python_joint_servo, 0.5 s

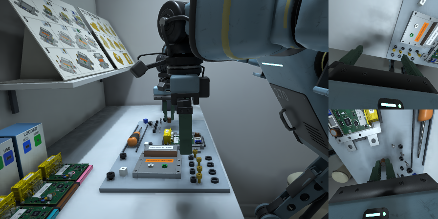R joints 136 29 -111 101 -79 75 -22, 505 -123 69, 0 -1 -100, 100 2 0, 14. L joints 140 65 -99 116 102 -95 50, 447 326 152, 0 0 -100, 0 -100 0, 110. Torso joints 366. Base. Camera 451 759 308, 8 -97 -23, -100 -7 -4
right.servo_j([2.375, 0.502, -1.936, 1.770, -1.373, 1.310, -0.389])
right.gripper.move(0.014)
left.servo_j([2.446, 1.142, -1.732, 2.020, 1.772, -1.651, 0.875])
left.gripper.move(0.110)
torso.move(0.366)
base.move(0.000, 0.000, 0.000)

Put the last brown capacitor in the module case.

right.servo_j([2.410, 0.294, -1.874, 1.828, -1.321, 1.304, -0.135])
right.gripper.move(0.000)
left.servo_j([2.447, 1.142, -1.732, 2.020, 1.773, -1.653, 0.875])
